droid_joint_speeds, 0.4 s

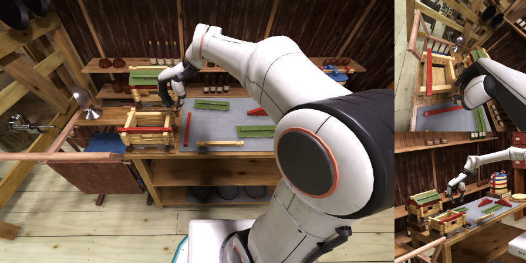R joints -16 2 100 13 61 -69, 563 248 204, 0 0 -100, 57 82 0, 25, tips 21 43 177, 34 90 178, 9 89 178, -14 57 94, -30 56 85. Torso joints 369. Base. Camera 20 156 634, 67 -1 -74, -1 -100 0

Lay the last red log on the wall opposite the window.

[0.24, 0.40, -0.43, 0.08, 0.63, -1.07, 0.82, 0.000, 0.000, 0.000, 0.000, 0.000, 0.000, 0.000, 0.000, 0.000, 0.000, 0.000, 0.000, 0.000, 0.000, 0.000, 0.000, 0.000, 0.000, 0.000]
